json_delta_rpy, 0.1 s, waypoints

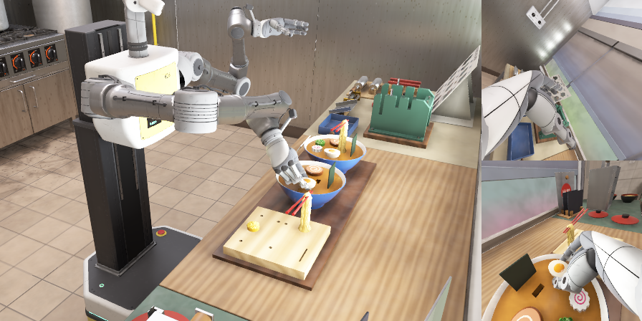R 670 -50 108, 61 20 -77, 33 -94 1, 20, tips 15 26 134, 17 75 135, 7 48 68, -11 46 60. L 403 521 417, 99 -11 -10, -11 -99 -2, 104, tips 9 10 133, 25 -112 135, 6 -113 135, -11 -113 131. Base. Camera 1031 -1149 762, -41 79 -46, 89 46 0

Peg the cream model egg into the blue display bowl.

{"right": {"position": {"x": 0.4, "y": 0.3, "z": -4.7}, "grip": 0.05, "thumb": {"thumb_x": 0.0, "thumb_y": 4.0, "thumb_z": -1.0}, "index": {"index_x": 0.0, "index_y": -4.0, "index_z": -1.0}, "middle": {"middle_x": 0.0, "middle_y": -0.5, "middle_z": 0.4}, "ring": {"ring_x": 0.1, "ring_y": -1.6, "ring_z": 1.6}}, "left": {"position": {"x": 0.1, "y": -0.1, "z": 0.0}, "rotation": {"roll": 0.1, "pitch": -0.1, "yaw": 0.0}}, "base": {"forward": -0.2, "left": 0.5, "turn_left": 0.0}}
